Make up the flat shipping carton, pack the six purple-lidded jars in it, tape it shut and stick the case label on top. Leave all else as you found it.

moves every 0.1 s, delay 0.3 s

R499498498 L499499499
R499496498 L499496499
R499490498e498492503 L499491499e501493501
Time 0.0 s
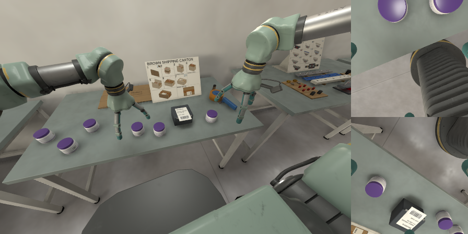C544 R563579342500600500406500466142t500418647i571541647m429541647e607496291 L451593335500600500594500534142t500582647i571459647m429459647e400533286 E480544

R500485499e498486503 L500485498e501487501
R500483499e498484504 L500483498e501485501
R500488499
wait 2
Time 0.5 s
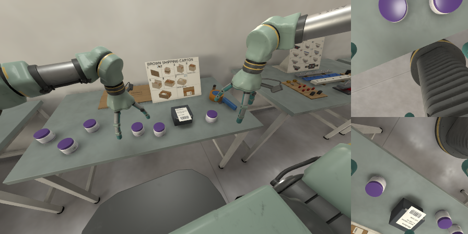C544 R563578342500600499406499466142t500418647i571541647m429541647e607496290 L451593335500600500594500534142t500582647i571459647m429459647e400533286 E480544

L499498499
hold
hold
hold
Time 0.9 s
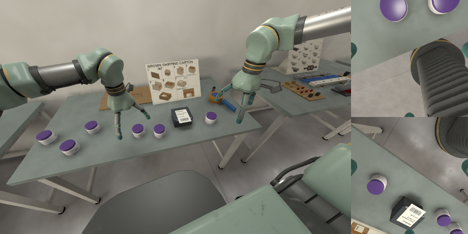C544 R563579342500600500406500466142t500418647i571541647m429541647e607496291 L451593335500600500594500534142t500582647i571459647m429459647e400533286 E480544

R494500506501498508500t500505500i496498500m504498500 L492501495498499492500t500495500i495503500m505503500
R488503514502497517500t500512500i490494500m510494500 L485503492495498483500t500488500i489506500m511506500
R483507521504495528500t500511500i490494500m510494500 L478506490492496473500t500488500i490506500m510506500
R480508524506495534500t500509499i491495499m509495499 L475507489491495467500t500491500i491505500m509505500
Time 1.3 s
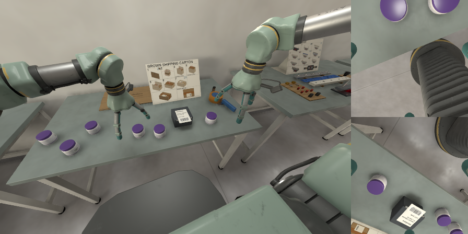C544 R563579342500600500406499466142t500418647i571541647m429541647e607496291 L451593335500600500594500534142t500582647i571459647m429459647e400533286 E480544

R481509525509495538500t500506500i491495500m509495500 L475508488490492463500t500494500i490506500m510506500
R481509524511497540500t500505500i490494500m510494500 L476507488490489462500t500495500i490506500m510506500
R483509522513500541500t500506500i490494500m510494500 L478507488490486462500t500495500i491505500m509505500
R483509521514503540500t500507500i490494500m510494500 L479506490490484463500t500493500i490506500m510506500
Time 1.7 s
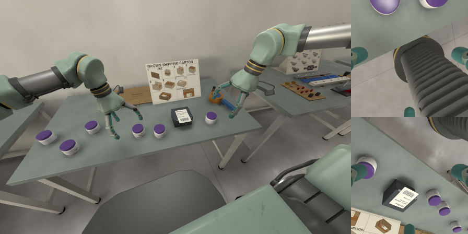C544 R558581348473596503411476461118t500432647i558533647m442533647e615506292 L446595332526596492590479539118t500568647i558467647m442467647e390541281 E480544

R483508520515506539500t500508500i490494500m510494500 L481507490489482464500t500492500i490506500m510506500
R483508520516509538500t500508500i490494500m510494500 L482507490489480465500t500492500i490506500m510506500
R483509519516512538500t500508500i490494500m510494500e512597482 L482507490488478466500t500491500i490506500m510506500
R482509518515515537500t500508500i489494500m511494500e504595480 L483506490487476467500t500491500i489506500m511506500
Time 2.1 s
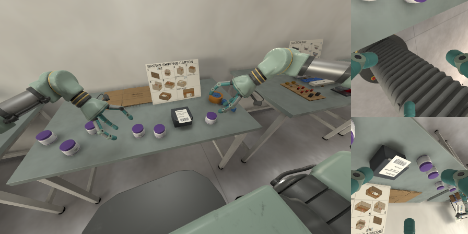C544 R551583356436575514428447455094t500440647i546526647m454526647e629532290 L440597329562578489569452554094t500560647i545474647m455474647e379556271 E480544

R482509517514519535500t500508500i489494500m511494500 L484506490486475469500t500492500i489506500m511506500
R482509517512522533500t500511500i489494500m511494500 L486506490486475470500t500489500i489506500m511506500
R482508517509523528500t500512500i489494500m511494500 L487505491486476474500t500488500i489506500m511506500
R483507516506523524500t500512500i489494500m511494500 L489505492487478477500t500487500i489507500m511507500
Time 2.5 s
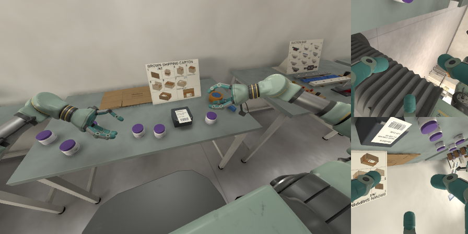C544 R545586363415542533447430453068t500451647i533519647m467519647e634562285 L436598327587550498535441573067t500549647i533481647m467481647e372571260 E480544

R482505514504522521500t500512500i489493500m511493500 L490503493488480481500t500487499i489507499m511507499
R483503511502518517500t500513500i489493500m511493500 L493503493490484485500t500487499i488507499m512507499
R487501508500515513500t500513500i494497500m506497500 L494502494492487488500t500487500i495503500m505503500
R492500507499513509500t500513500i494497499m506497499 L496501495493489490500t500488500i495502500m505502500
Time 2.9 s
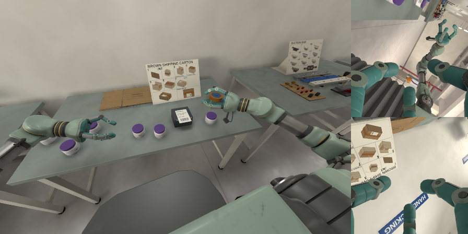C544 R540588370418513556458420457038t500465647i520512647m480512647e631583281 L433600325595526516500448586037t500534647i520489647m480489647e369583247 E480544

R496501507498513507500t500513499 L496501496494490491500t500488500i497502500m503502500
R497503507497513506500t500503498i493496497m507496497 L497500496494491492500t500498498i494504497m506504497
R495504507496513506500t500499500i499499500m501499500 L497500496494491492500t500501500i499501500m501501500
R491504509494514506500t500502500i498498499m502498499 L496500495493489491500t500497499i497501498m503501498
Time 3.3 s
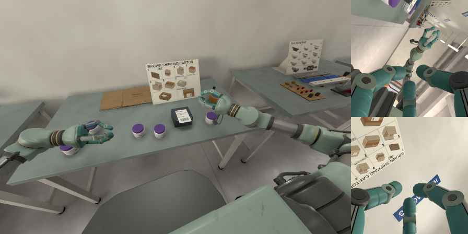C544 R536588374428501569464414464011t500484647i511506647m489506647e631574288 L431600324595514529479459589012t500516647i511494647m489494647e367589237 E480544

R486505510490515505500t500510496i491495494m509495494 L495502495490487490500t500489496i490506494m510506494
R482507512486517505500t500516492i483490488m517490488 L494502494488484488500t500483492i481510487m519510487
R478510509480516503500t500498501i502501501m498501501 L494502493486482486500t500486493i483510488m517510488
R476514502475514500500t500498502i500501501m500501501 L493502492484480485500t500505502i503497502m497497502
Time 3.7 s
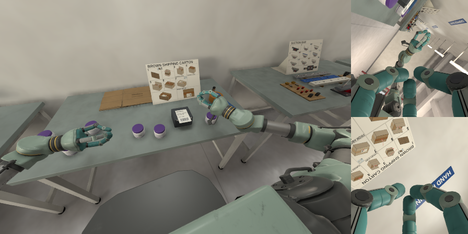C544 R534590377439500579465410474001t500488645i507503645m493503645e628577292 L430601323592509538466468588001t500511645i507497644m493497644e367591231 E480544

R474516493470509497500 L492502492482478484500t500503502i501499501m499499501
R477517482466502493500t500503499i495498498m505498498 L491502491479476483500t500502502i504497502m496497502
R481517473464494489500t500501500i500501500m500501500 L491502491477474482500t500499499i498500499m502500499
R487516467465485487500t500500501i503503502m497503502 L491502491475474482500t500494497i492504496m508504496
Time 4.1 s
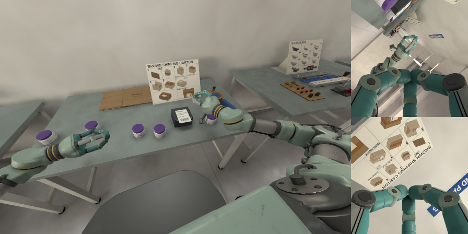C544 R528594380452518586465406500002t500489646i507503645m493503645e621581301 L427601322583503555446488583002t500511645i507497645m493497645e366592221 E480544

R490514464467478486500 L491502491473474482500t500493496i489506494m511506494
R492513464471472487500 L491502491471475483500i491505495m509505495
R492512464475469488500 L491501492470475484500t500501501i500499500m500499500
R493511465480466489500 L490501492470477484500i500499500m500499500
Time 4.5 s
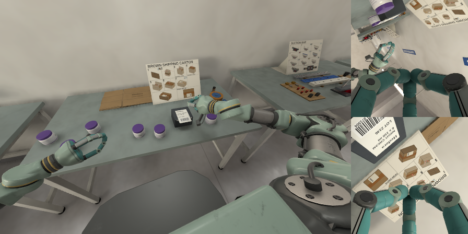C544 R523600373450548572455415526004t500489646i508505646m492505646e618577306 L425602321569505572428516568000t500509644i506497644m494497644e364590212 E480544

R492511466484465491500 L489501492470478485500e488451505
R492510468488467493500 L488502492469479485500t500501501i501499501m499499501
R493510470491471495500 L488503492468480486500t500498499i497501498m503501498
R495506478494479497500 L487503491466482486500t500501501i502498501m498498501
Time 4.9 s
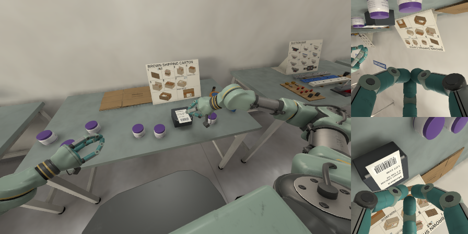C544 R520605361440570539435429529006t500489646i509506647m490506647e619569308 L421603319551519584420546539001t500510645i507497645m493497645e360578209 E480544

R497503486 L487503491465483485500t500501501
L486503491464485485500i502498502m498498502
L486503491464486485500
L485503491465488485500
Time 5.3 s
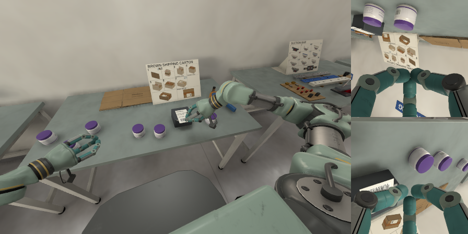C544 R518608352437576514425435515006t500489646i509506647m490506647e617568310 L417605317538540583424565503003t500511646i508496645m492496645e358565210 E480544

L485502491466490484500
L485502491468492485500
L485502491471494486500
L489501493479496489500
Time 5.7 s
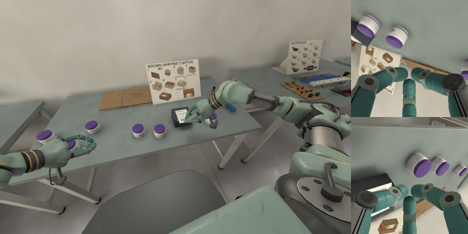C544 R518608351437577511425436513006t500489646i509506647m490506647e617568311 L411607314535565567439570463006t500511647i509494647m491494647e357552215 E480544

L494500495487498493500
hold
hold
hold
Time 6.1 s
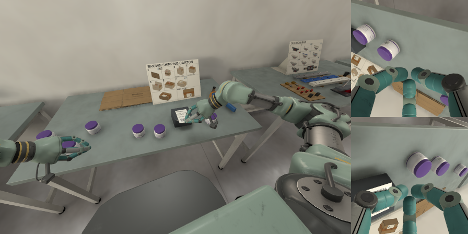C544 R518608351437577511425436513006t500489646i509506647m490506647e617568311 L407609312540576552449565444006t500511647i509494647m491494647e357548217 E480544

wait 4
L501498498
R501498499
hold
hold
hold
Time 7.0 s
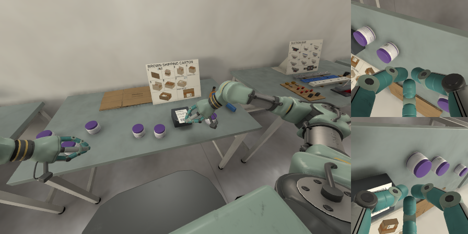C544 R518608351437577511425436513006t500489646i509506647m490506647e617568311 L407609311541577549451564441006t500511647i509494647m491494647e358548218 E480544

L512500501499505506500t500501500i502499500m498499500
R500499499 L524503503497511513500t500510500i509495500m491495500
L536505506495519520500t500518500i516491500m484491500e510477554
L540506507494523525500t500522500i521488500m479488500e517471567
L540505508493527526500t500525500i523487500m477487500
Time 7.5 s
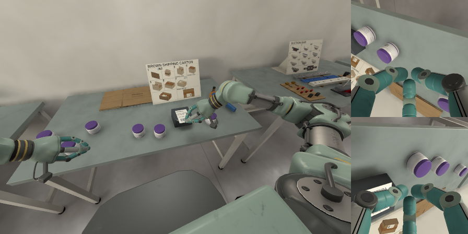C544 R518608351437577511425436513006t500489646i509506647m490506647e617568311 L408608311541577549450564442007t500511647i510494647m490494647e358548218 E480544

L538505507491529527500t500523500i521488500m479488500
L537505506490531526500t500515500
L537506506488532525500
L538506507487532522500
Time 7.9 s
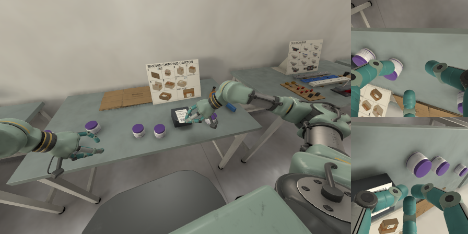C544 R518608351437577511425436513006t500489646i509506647m490506647e617568311 L418611313531588537426547452055t500536647i530482647m470482647e361540235 E480544

L539506507486532520500
L540506507486529517500
L538507506487525514500
L528505504491517510500
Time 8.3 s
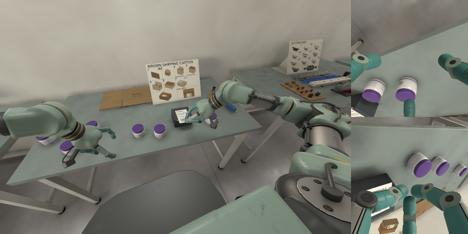C544 R518608351437577511425436513006t500489646i509506647m490506647e617568310 L429613314516597518405520477085t500551647i544475647m456475647e373531258 E480544

L517502502495510505500
hold
L501499498
hold
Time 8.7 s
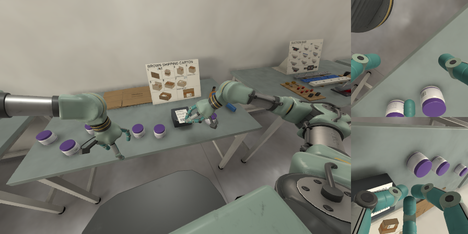C544 R518608351437576511425436513006t500489646i509506647m490506647e616568310 L441616316501600501400501504086t500551647i544474647m456474647e390527277 E480544

hold
hold
hold
L499499499
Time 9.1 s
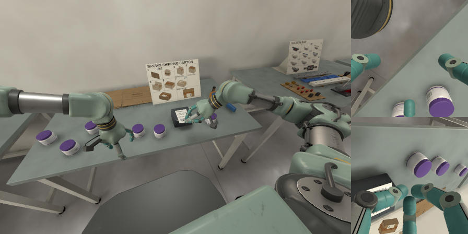C544 R518608351437577511425436513006t500489646i509506647m490506647e617568310 L442616316500600500400500507086t500551647i544474647m456474647e391527277 E480544

hold
hold
B502502500
L499499499 B507507498
B515514496
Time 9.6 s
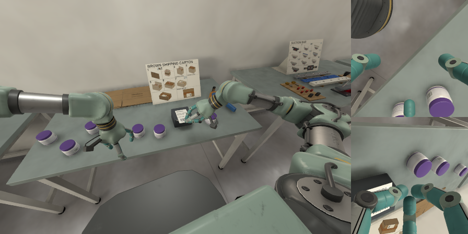C544 R518608351437576511425436513006t500489646i509506647m490506647e616568310 L442616316500600500400500507086t500551647i544474647m456474647e391527277 E480544

B523522494
B531529493
B538536492
B544541491
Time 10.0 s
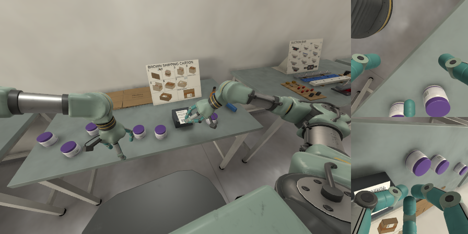C544 R517608352436576511425435513006t500489646i509506647m490506647e616568311 L441616317500600500400500507086t500551647i544474647m456474647e390528277 E480544

B548545489
B551548488
B553550487
B554550488
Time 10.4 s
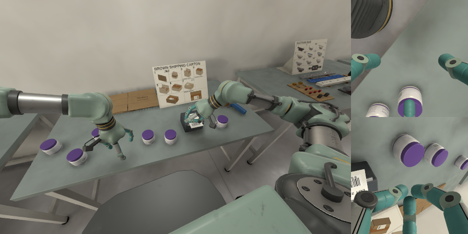C544 R517608351437577511425436513006t500489646i509506647m490506647e618568310 L441616317501600500400501507086t500551647i544474647m456474647e392528275 E480544

B553549488
B551547489
B547544489
B542540490
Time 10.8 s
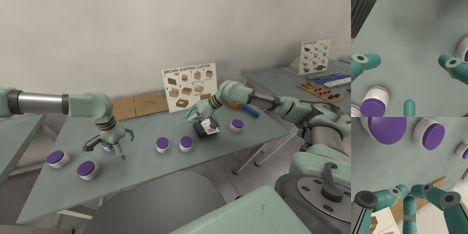C544 R518608351437577511425436513006t500489646i509506647m490506647e619568309 L442616317501600500400501507086t500551647i544474647m456474647e394527275 E480544

B536534492
B529528493
B521520495
B513512497
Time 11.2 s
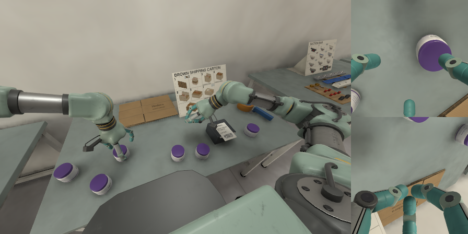C544 R518608351437577511425436513006t500489646i509506647m490506647e620568309 L442616316501600500400501507086t500551647i544474647m456474647e394527275 E480544

hold
hold
hold
hold
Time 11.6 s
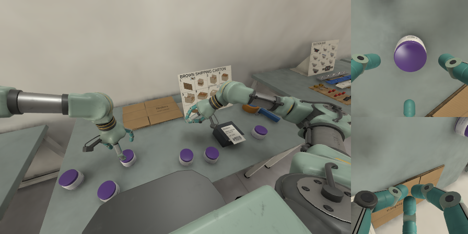C544 R518608350437577511424436513006t500489646i509506647m490506647e619568309 L442616316501600500400501507086t500551647i544474647m456474647e392527276 E480544

hold
hold
hold
hold
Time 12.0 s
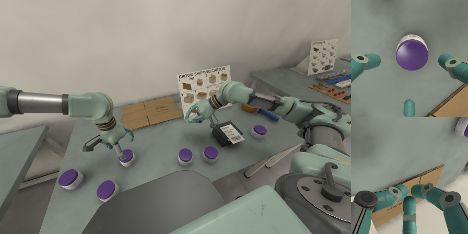C544 R518608351436576511425435513006t500489646i509506647m490506647e616568310 L441616317500600500400500507086t500551647i544474647m456474647e390527277 E480544

hold
L501503497
L501509496
L500516495
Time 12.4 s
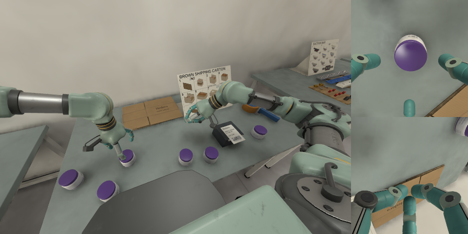C544 R518608351437576511425436513006t500489646i509506647m490506647e617568310 L442616316501600500400501507086t500551647i544474647m456474647e391527277 E480544

L500520496
L500516497
hold
hold
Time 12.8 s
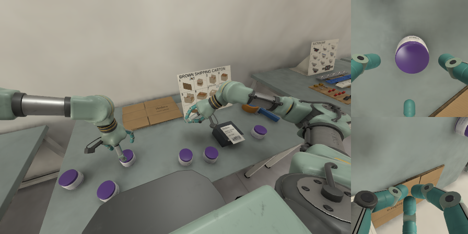C544 R518608351437576511425436513006t500489646i509506647m490506647e616568310 L442619316500600500400501507086t500551647i544474647m456474647e390529278 E480544

hold
hold
L497508500501500501500
L496517501t500497500i498502500m502502500
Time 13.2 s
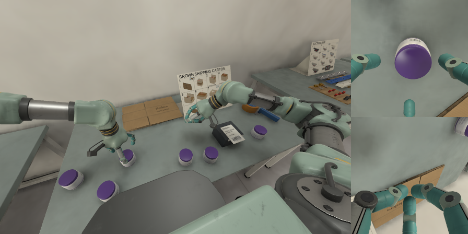C544 R518608351437576511425436513006t500489646i509506647m490506647e616568310 L442622316500600500400500507086t500551647i544474647m456474647e390532279 E480544

L496524501t500495499i494503499m506503499
L497525501t500497500i497501500m503501500
L499522500t500496500i495503500m505503500
L499517499t500489499i487508498m513508498
Lt500495500i496503500m504503500
